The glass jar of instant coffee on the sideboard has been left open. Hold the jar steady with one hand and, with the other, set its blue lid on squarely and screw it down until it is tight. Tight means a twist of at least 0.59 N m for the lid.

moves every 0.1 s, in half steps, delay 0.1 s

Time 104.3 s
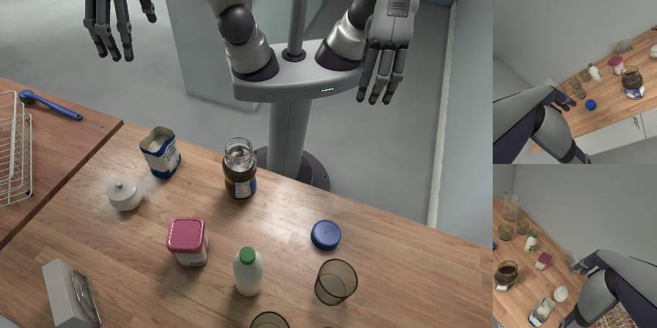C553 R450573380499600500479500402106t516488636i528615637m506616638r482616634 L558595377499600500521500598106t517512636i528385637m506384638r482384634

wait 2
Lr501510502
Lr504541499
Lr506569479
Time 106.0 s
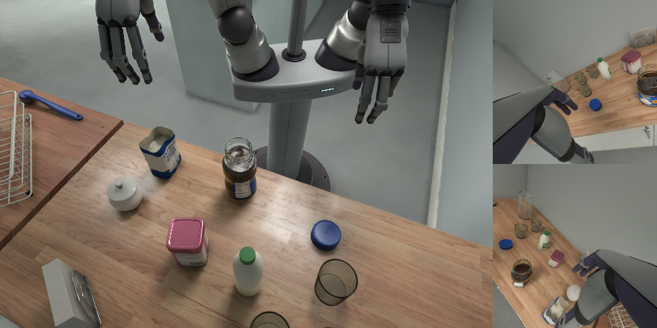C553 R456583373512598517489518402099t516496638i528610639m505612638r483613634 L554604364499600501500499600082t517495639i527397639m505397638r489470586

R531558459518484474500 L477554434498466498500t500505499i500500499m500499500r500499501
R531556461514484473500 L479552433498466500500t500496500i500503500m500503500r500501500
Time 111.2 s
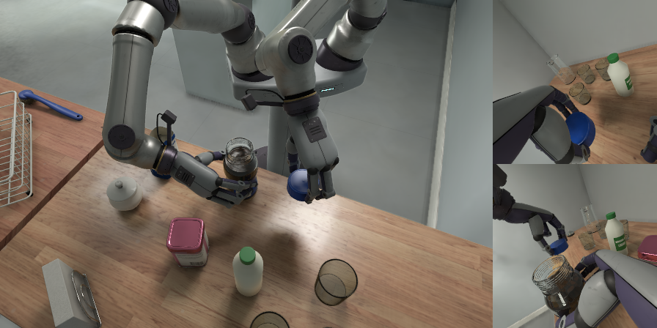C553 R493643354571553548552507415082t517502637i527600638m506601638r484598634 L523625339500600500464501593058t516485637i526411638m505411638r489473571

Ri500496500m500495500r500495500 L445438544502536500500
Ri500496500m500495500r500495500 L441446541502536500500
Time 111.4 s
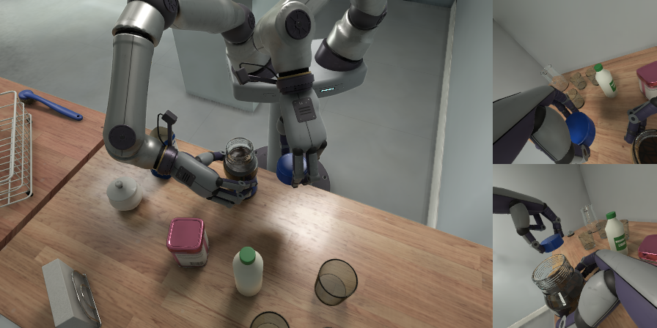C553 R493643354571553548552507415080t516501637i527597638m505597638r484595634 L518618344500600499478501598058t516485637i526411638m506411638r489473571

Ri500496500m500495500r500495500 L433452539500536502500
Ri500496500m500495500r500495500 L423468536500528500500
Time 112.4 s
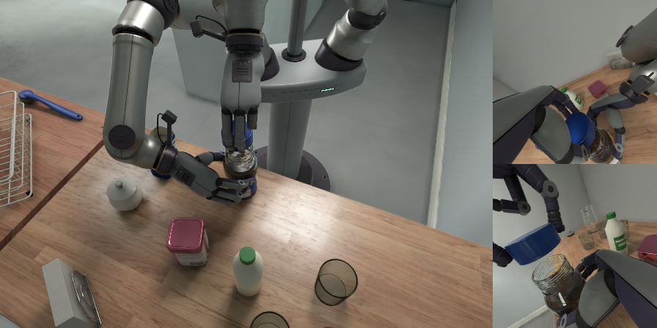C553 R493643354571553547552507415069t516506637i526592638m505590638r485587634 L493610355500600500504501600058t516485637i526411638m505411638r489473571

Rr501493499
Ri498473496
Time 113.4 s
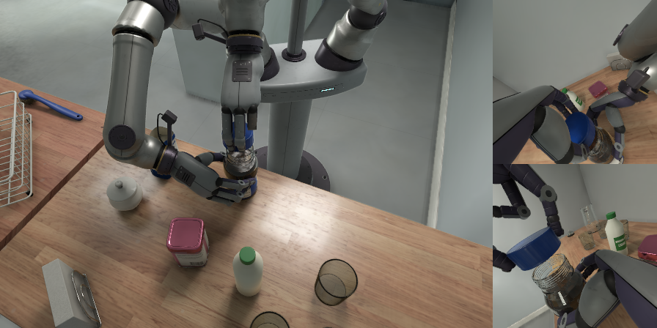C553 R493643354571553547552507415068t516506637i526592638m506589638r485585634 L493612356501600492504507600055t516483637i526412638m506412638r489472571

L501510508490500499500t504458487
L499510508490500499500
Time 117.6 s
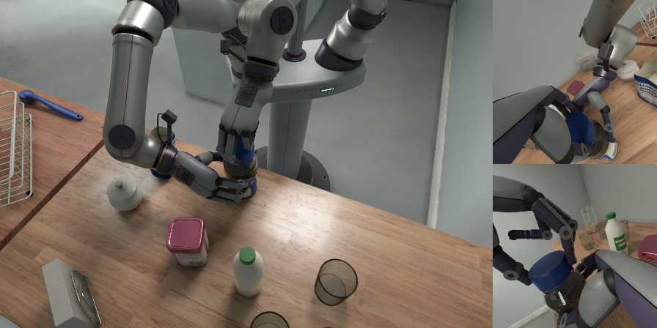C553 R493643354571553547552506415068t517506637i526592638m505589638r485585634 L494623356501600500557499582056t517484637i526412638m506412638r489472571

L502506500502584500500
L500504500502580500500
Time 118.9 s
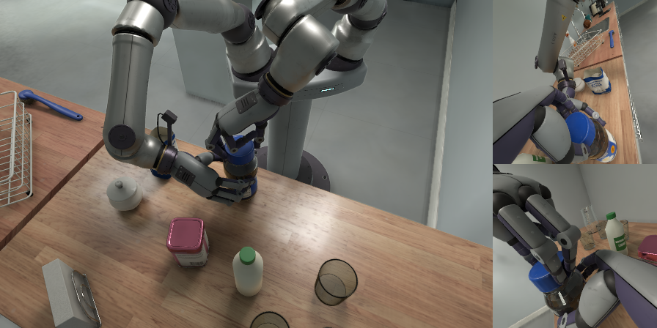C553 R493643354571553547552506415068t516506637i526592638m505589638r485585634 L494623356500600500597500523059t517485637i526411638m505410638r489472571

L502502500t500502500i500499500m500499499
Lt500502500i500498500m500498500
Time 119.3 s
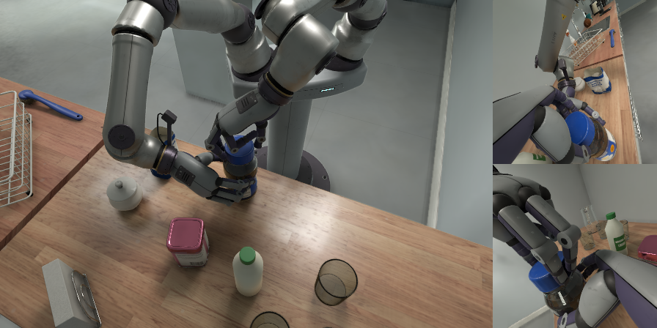C553 R492643354571553547552506415068t516506637i526592638m506589638r485585634 L494623356500600500597500524064t517488637i526408638m505408638r489472571

L502500498500476500500t499505500i501493500r500499510
L500498500500456500500i500499500m500499500r500498510
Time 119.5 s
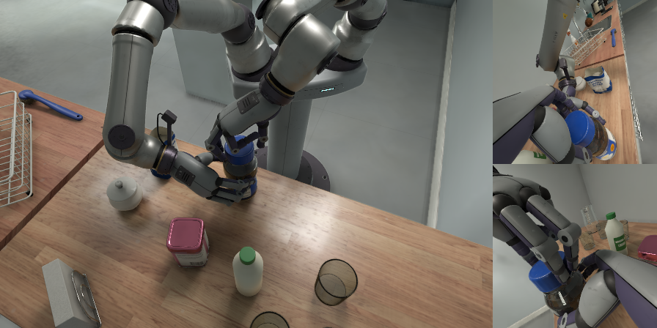C553 R492643354571553547552506415068t516506637i526592638m506589638r485585634 L495623355500600500596500529077t517494637i527401638m506401638r489472578

L500496502500440500500t500499500i500504500m500504500r500498508
L500500502500432500500m500505500
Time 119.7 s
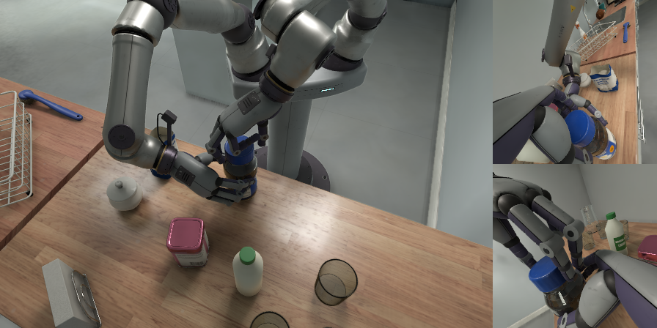C553 R492643354571553547552507415068t516506637i526592638m506589638r485585634 L495623355500600501588499547078t517494637i527401638m506400638r489471584

L498498502498432500500r500499503
L496498502498432500500
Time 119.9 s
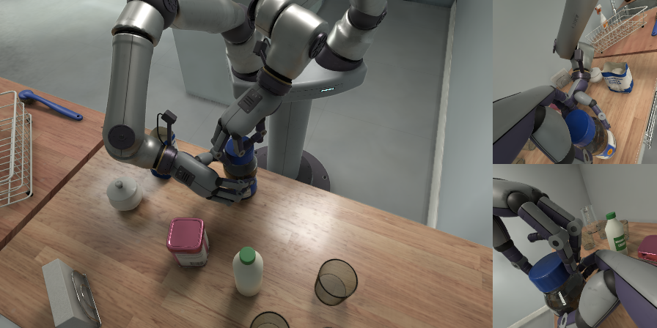C553 R492643354571553547552507415068t516506637i526592638m506589638r485585634 L495623356500600501573499568074t517493637i527403638m505403638r489470587

L496498502498432500500
L496498502498424500500
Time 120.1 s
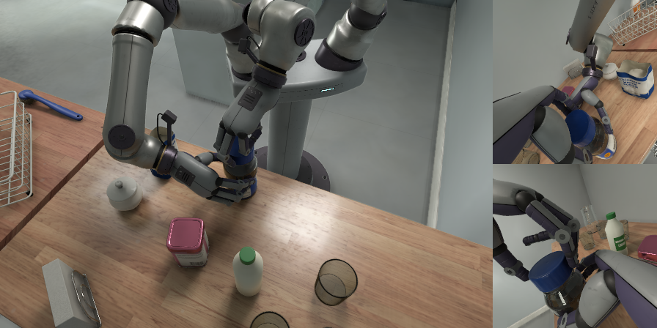C553 R492643354571553547552507415068t516506637i526592638m506589638r485585634 L495623356500600501554499584073t517493637i527404638m506404638r489469588

L496498502498418498500
L496500500498412498500
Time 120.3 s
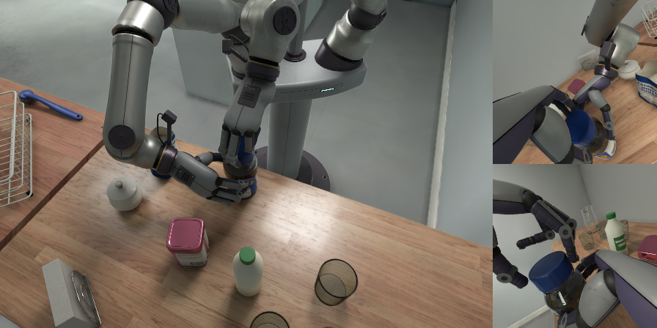C553 R492643354571553547552507415068t516506637i526592638m505589638r485585634 L495623356500600501527499596073t517493637i527404638m505404638r489469588

L498498500498404498500
L498498500498412498500
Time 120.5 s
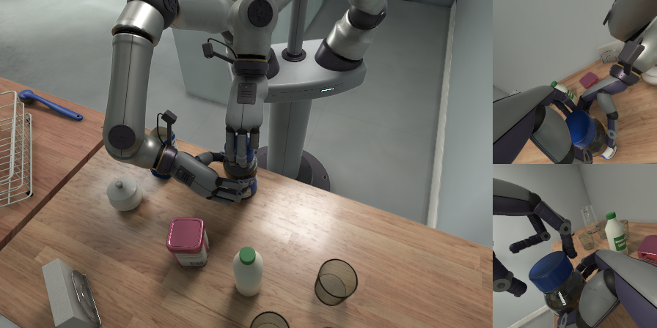C553 R492643354571553547552507415068t516506637i526592638m505589638r485585634 L495623356500600501493499600073t517493637i527404638m505404638r489469588

L498500500498430498500
Rt504544492i498474495r500495500 L498502502500456500500
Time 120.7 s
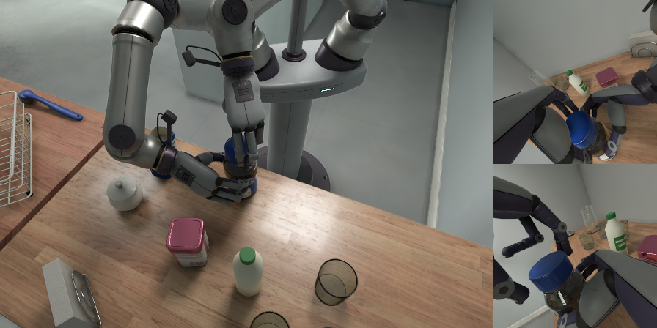C553 R492643354571553547552507415068t516506637i526592638m506589638r485585634 L494622356500600500463500593073t517493637i527404638m506404638r489469588

L500502504
hold
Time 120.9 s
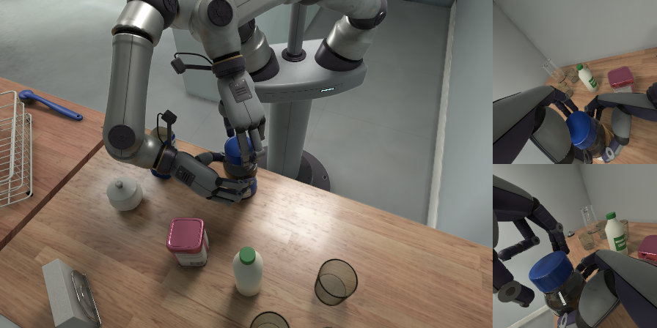C553 R492643354571553547552507415068t516506637i526592638m506589638r485585634 L494623356499600500451499587073t517493637i527404638m505404638r489469588

L500502500500500498500
L500502500
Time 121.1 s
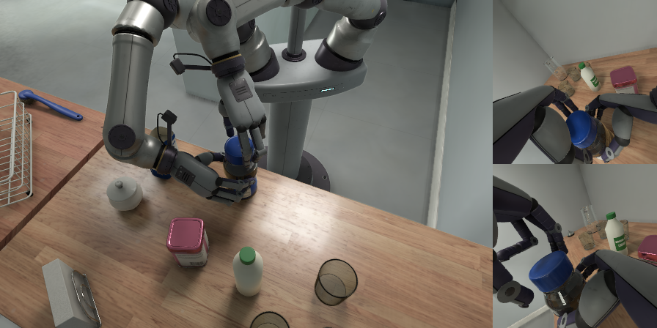C553 R492643354571553547552507415068t516506637i526592638m505589638r485585634 L494623356499600500451500587073t517493637i527404638m505404638r489469588

hold
L500498500t500495500i500505500m500505500
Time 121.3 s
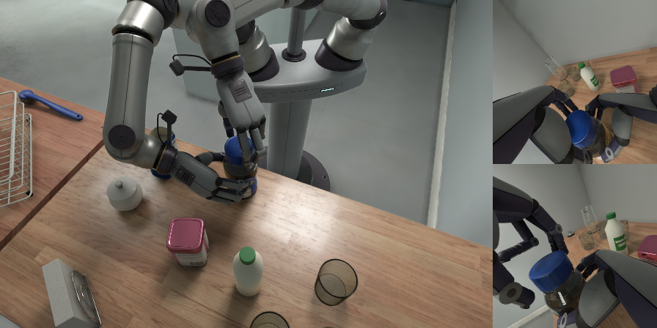C553 R492643354571553547552507415068t516506637i526592638m505589638r485585634 L494623356500600500451500587073t517493637i527404638m506404638r489469588

hold
L498500498500502500500m500505500
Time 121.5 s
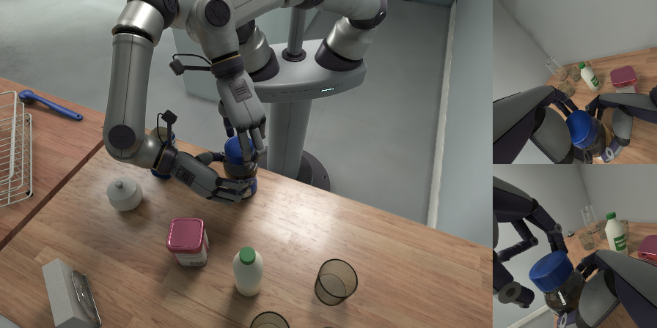C553 R493643354571553547552507415068t516506637i526592638m506589638r485585634 L494623356500600500451500587069t517491637i526406638m505406638r489469588

Lt500496500i500499500m500505500
Lt500496500i500499500m500505500
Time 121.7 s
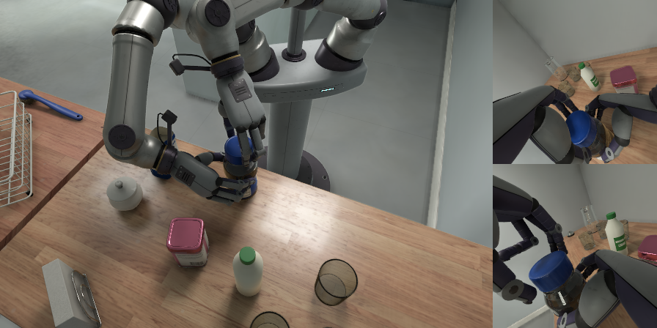C553 R492643354571553547552506415068t516506637i526592638m505589638r485585634 L494623356500600500452500588065t517489637i526407638m506409638r489469588

L500500500t500496500m500499500
L500500498500502500500t500496500m500499500
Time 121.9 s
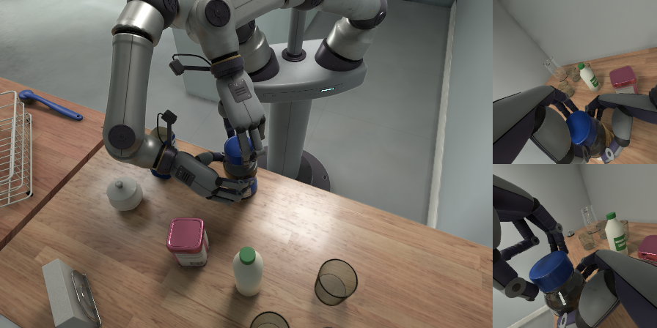C553 R492643354571553547552506415068t516506637i526592638m506589638r485585634 L494623356500600500452500588062t517486637i526406638m505410638r489469588

L500502498t500499500i500501500m500502500
L500504498500516500500t501484498i499509500m500512498r500501497
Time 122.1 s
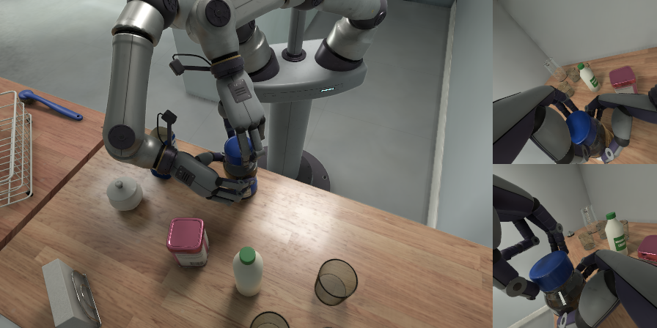C553 R492643354571553547552507415068t517506637i526592638m506589638r485585634 L494623356500600500453500588062t517485637i526406638m505409638r489469588

L500504498500538500500t502469493i499517498m500519495r500502495
L502504498500562500500t503459489i498521497m500523493
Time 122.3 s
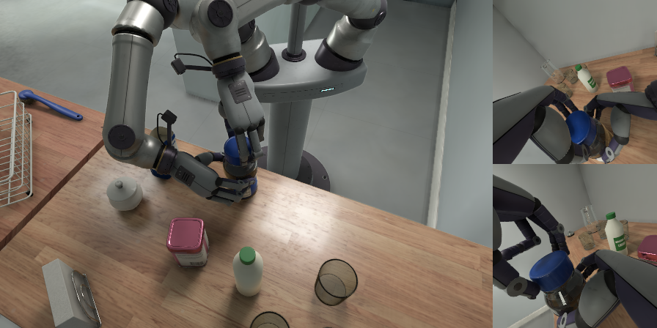C553 R492643354571553547552507415068t517506637i526592638m505589638r485585634 L494623356500600500465500594058t517484637i526409638m505411638r489470585

L500504498502584500500r500501495
L500504500502594500500t503458488i498521497m500524493r500501495
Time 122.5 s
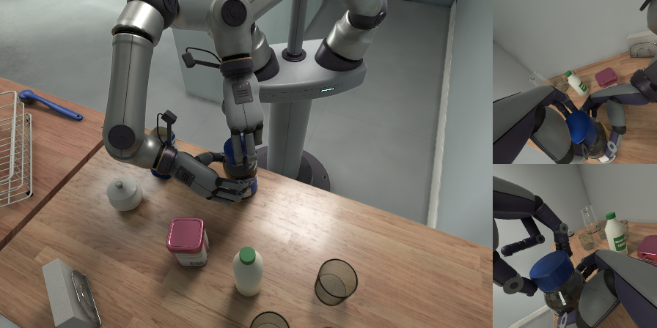C553 R492643354571553547552506415068t515506637i526591638m505588638r485584634 L494623356501600501495499600056t517483637i526410638m506412638r489471583

Ri498474496r500497499 L498504500500598502500r500501495
L498504500500594502500r500501495
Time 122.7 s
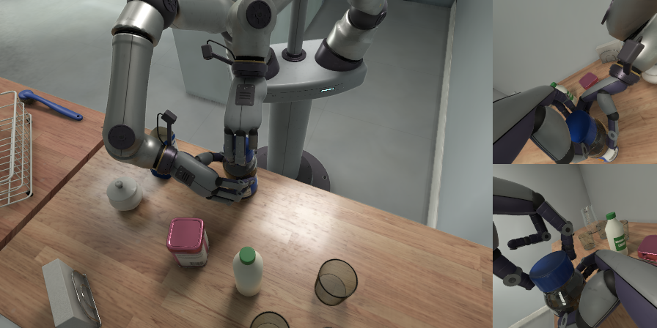C553 R492643354571553547552506415068t515506637i526591638m505588638r485584634 L494623356501600500530499595055t517482637i526410638m506412638r489472579

L500506498502590502500r500501495
Rt506544492i498475496m500485496r500495499 L498504498502586500500r500501495
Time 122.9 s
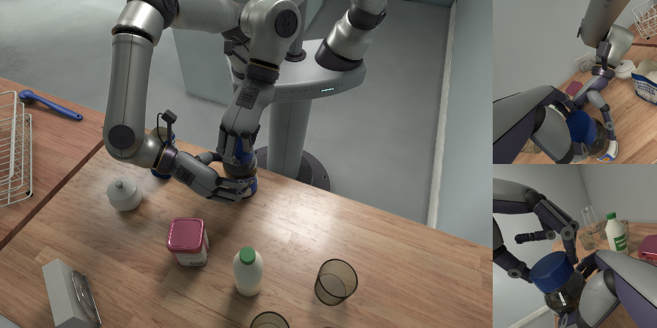C553 R493643354571553547552506415068t514506637i526591638m506588638r485585634 L494623355501600500560499580055t517482637i526410638m506412638r489472576

L498504500502590500500r500500495
L496506500502584502500
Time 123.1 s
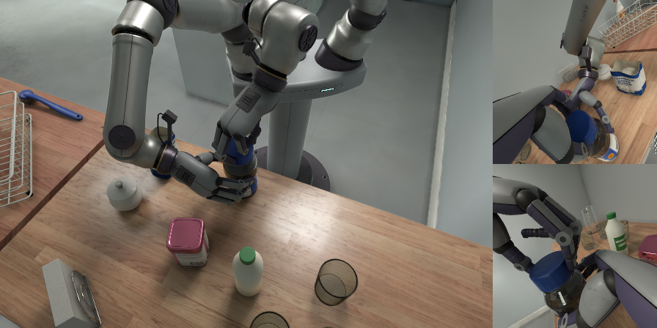C553 R493643354571553547552506415068t515506637i526591638m506588638r485584634 L494623355501600500583499556055t517483637i526410638m506412638r489473573

L496506502502570502500
L496506504502544500500
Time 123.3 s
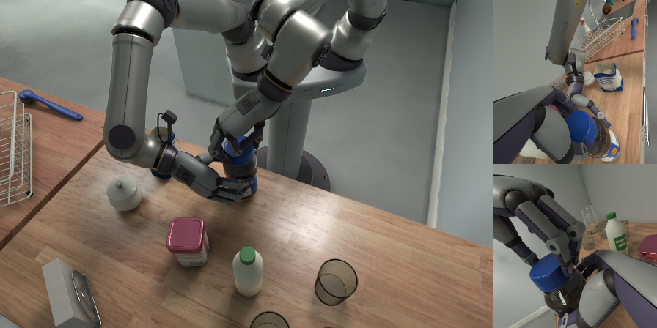C553 R493643354571553547552506415068t514506637i526591638m506588638r485584634 L494623355500600499595500531055t517483637i526410638m505413638r489472572

L498504504502520500500
Rt508544492i498475496r499496500 L498504504
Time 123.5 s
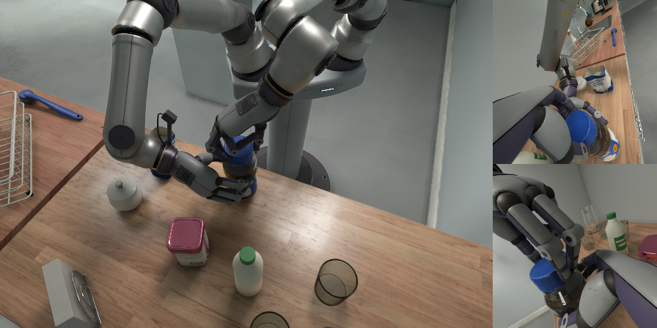C553 R493643354571553547552506415068t514506637i526591638m506588638r485584634 L494623355500600499597501523055t517483637i526410638m505413638r489472571

hold
L500500500500500500500t502461489i499520497m500522494r500500499
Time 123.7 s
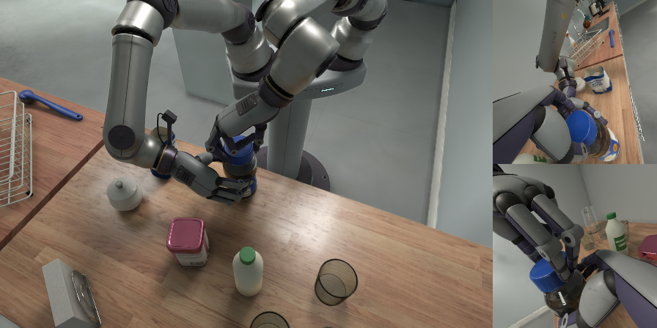C553 R492643354571553547552506415068t514506637i526591638m505588638r485584634 L494623355499600499597501523055t517483637i526410638m506413638r489472571

Lt501480497i499509499m500511498
Rt508544492i498475496r499497499 L498504504502498498500t500501500i500499500m500500499r500500501
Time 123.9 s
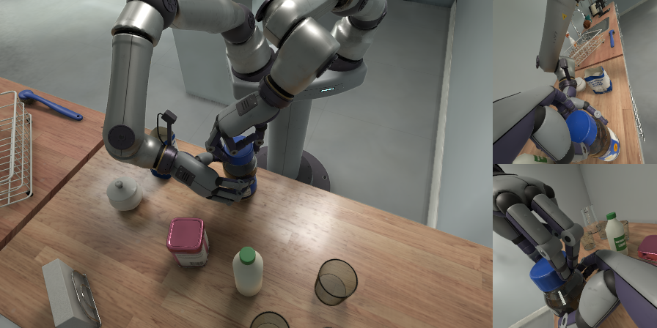C553 R492643354571553547552506415068t515506637i526591638m505588638r485584634 L494623354499600499597501523055t517483637i526410638m505412638r489472571

L498504506m500499500r500500501
L500502506502498498500t501501500i500498500m500498500
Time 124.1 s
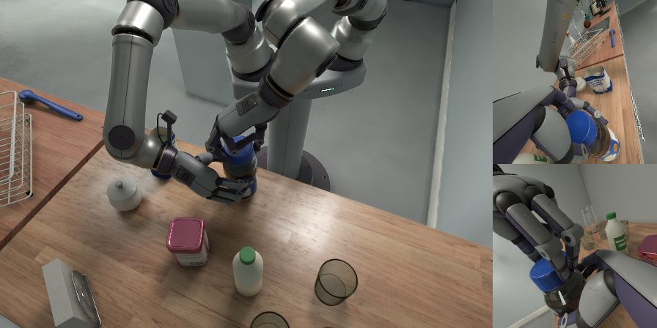C553 R492643354571553547552506415068t515506637i526591638m506588638r485584634 L494623355500600499597500524060t516486637i526409638m506411638r489472572

Ri498475496r499496500 Lt501500500i500498500m500498500
Lt501501500i500497500m500497500
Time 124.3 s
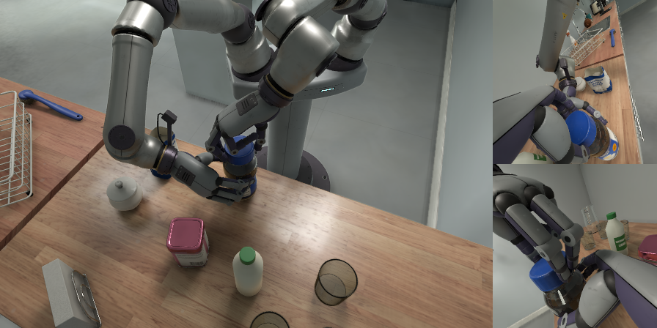C553 R492643354571553547552506415068t515506637i526591638m505588638r485584633 L494623355500600500597500524062t516487637i526408638m506410638r489472572

L500500502t501510500i501492500m500491500r500499507
Rr499497500 L500498502500498500500i501494500m500491500r500499510
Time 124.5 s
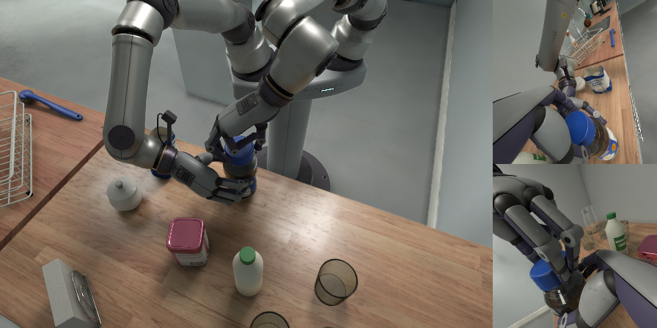C553 R492643354571553547552506415068t517506637i526592638m505588638r485584634 L494623355500600500597500524066t516489637i526405638m505407638r489472573

Ri498474496r499499500 L502498500500484500500t500506500i500497500m500495500r500498510
Ri498474496r499500500 L502498500500462500500t500500499i500502500m500501500r500498509
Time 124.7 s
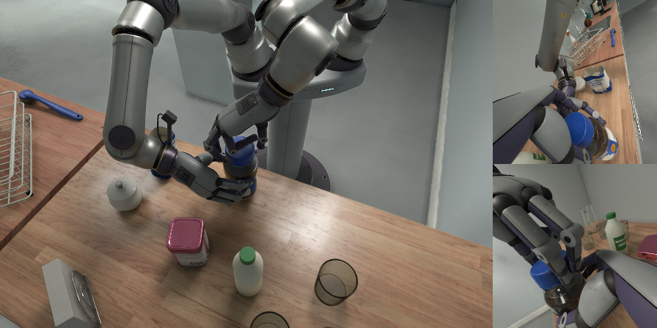C553 R493643354571553547552506415068t517506637i526592638m506588638r485584634 L494623355500600500596500529078t517495637i527402638m506401638r489471581

Ri498474496r499499500 L500498502500444500500t500498500m500503500r500498507
Rr499498500 L500498502500434500500
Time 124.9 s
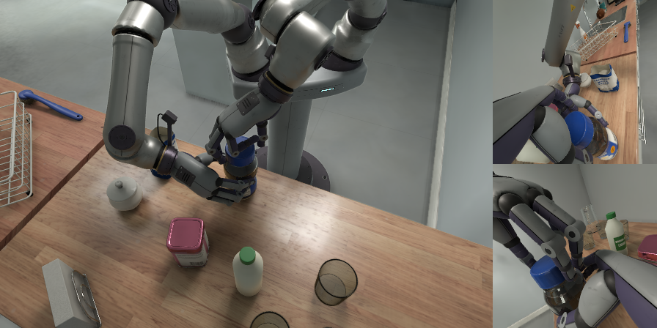C553 R493643354571553547552507415068t517506637i526592638m506588638r485584634 L494623355500600500588500548074t517494637i527403638m505403638r489470585

Rr499497499 L500498502500430500500
Rr499498500 L498498502498430500500r500500501
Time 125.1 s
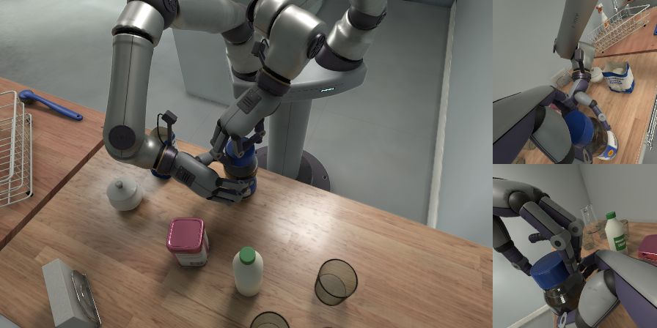C553 R493643354571553547552507415068t517506637i526592638m505588638r485584634 L495623356500600501572499570073t517493637i527404638m506404638r489469587

L496498502498432500500
Rt505543492i498474496r499498500 L496498502498428500500
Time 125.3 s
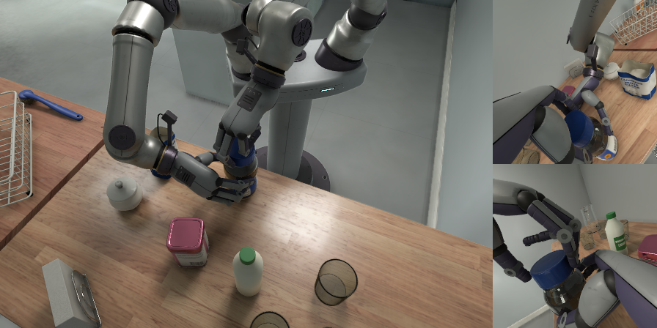C553 R493643354571553547552507415068t517506637i526592638m505588638r485584634 L495623356500600501552499586073t517493637i527404638m506404638r489469588

L496498502498422498500
Ri498474496r499498500 L496500502498414498500
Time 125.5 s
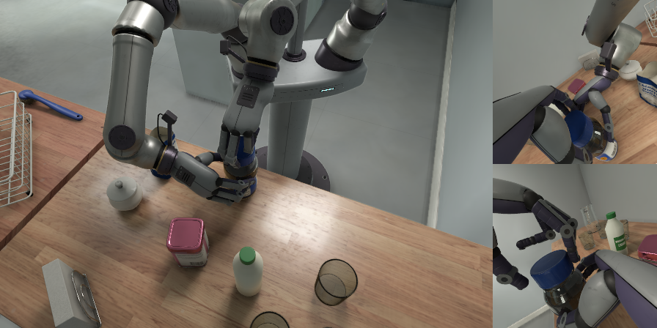C553 R493643354571553547552507415068t518506637i526592638m505588638r485584634 L494623356500600501525499597073t517493637i527404638m505403638r489469588

Rt504543492r499498500 L498500500498410500500
Rr499499500 L500500498498412500500
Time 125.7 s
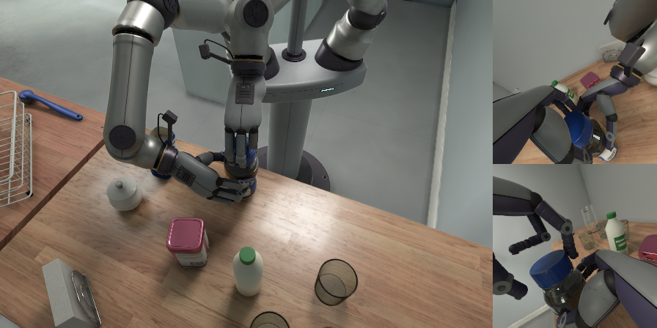C553 R493643354570553547552507415068t517506637i526592638m505588638r485584634 L494623356499600501491499600074t517493637i527404638m506403638r489469588

L500500500500428498500
Ri498474496r499498500 L498500502500444498500
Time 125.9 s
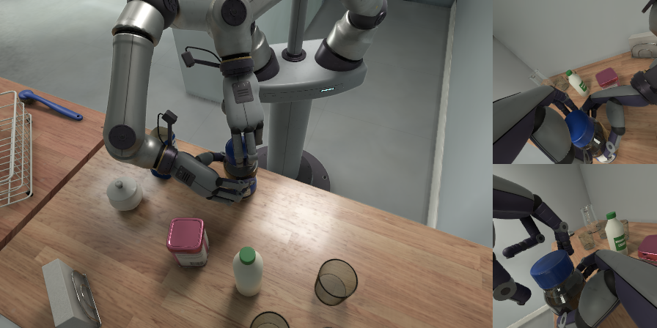C553 R492643354571553547552507415068t517506637i526592638m506588638r485584634 L494623356499600500464499593073t517493637i527404638m505404638r489469588

Ri498474496r499498499 L498502504500468498500
Ri498474496r499497499
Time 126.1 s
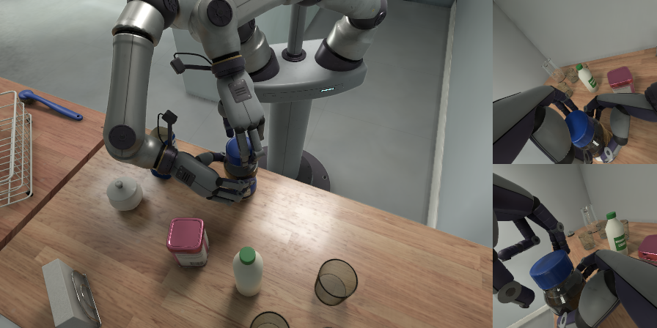C553 R493643354571553547552507415068t517506637i526592638m506588638r485584634 L494623356500600500451500587074t517493637i527404638m506403638r489469588

hold
Ri498474496m500485497r499496500 L500502500500500500500i500501500m500501500
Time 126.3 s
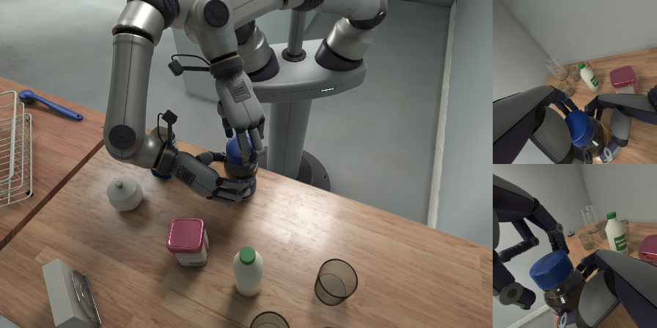C553 R493643354570553547552506415068t517506637i526592638m505588638r485584633 L494623356500600500451500587074t517493637i527404638m505403638r489469588

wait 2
Rr499497500 Lt500498500m500503500
Rr499498500 L502500500t500496500m500505500
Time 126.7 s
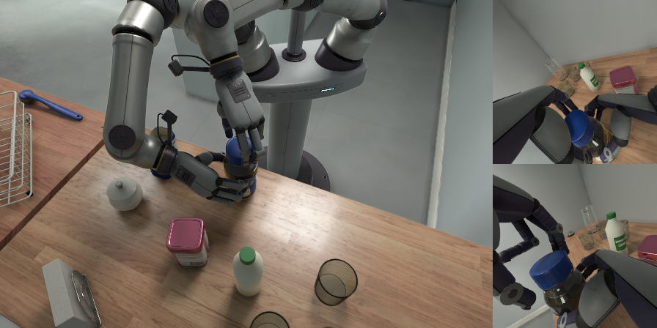C553 R492643354570553547552506415068t517506637i526592638m505588638r485584634 L494623356500600500451500587073t517493637i527404638m506404638r489469588

L504500500t500496500m500501500
Rr499497500 L506500500t500496500m500499500
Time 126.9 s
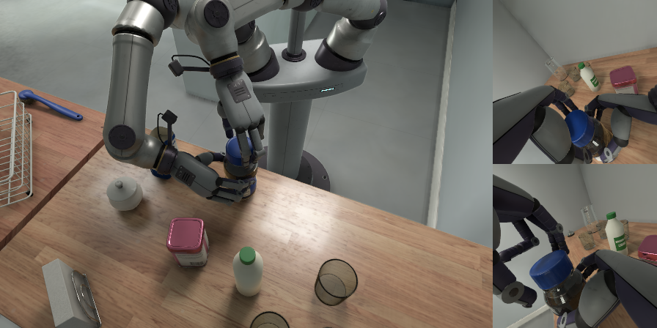C553 R493643354570553547552506415068t517506637i526592638m505588638r485584634 L494623356500600500451500587070t517490637i527404638m505405638r489469588

Rr499497499 L504500498500502500500t500496500
Rt504543492r499497499 L504500496t500496500
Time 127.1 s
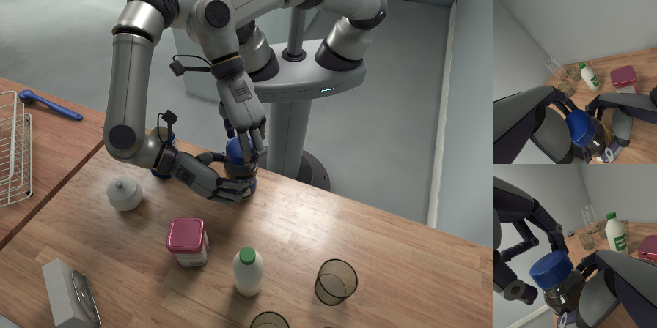C553 R493643354570553547552506415068t517506637i526592638m505588638r485584634 L495623356500600500451500587068t517489637i527404638m505404638r489469588

Rr499498500 Lt500496500
Rr499496500 L502498498500502500500t500496500
